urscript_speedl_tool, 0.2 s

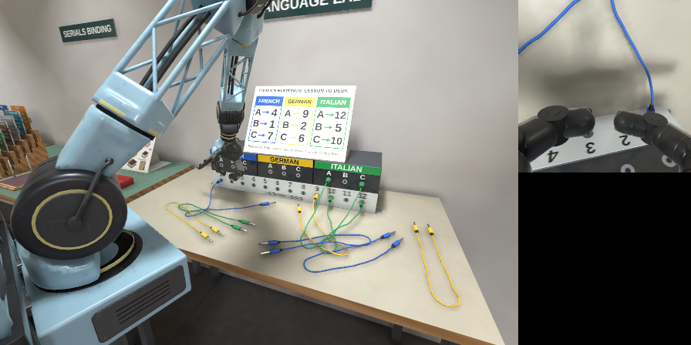R -141 392 983, -12 96 24, -85 -22 48, 17, tips 0 -21 158, 30 123 159, 0 19 160, -30 122 159. Base. Camera 501, -1 36 93, 100 2 0

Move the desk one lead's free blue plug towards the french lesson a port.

speedl(in_tool([-0.014, -0.212, -0.090, 0.32, -0.04, 0.36]), a=5)
rq_move(227)
set_thumb([0.000, 0.000, 0.000])
set_index([0.000, 0.000, 0.000])
set_middle([0.000, 0.000, 0.000])
set_ring([0.000, 0.004, -0.005])
set_base([0.000, 0.000, 0.00])
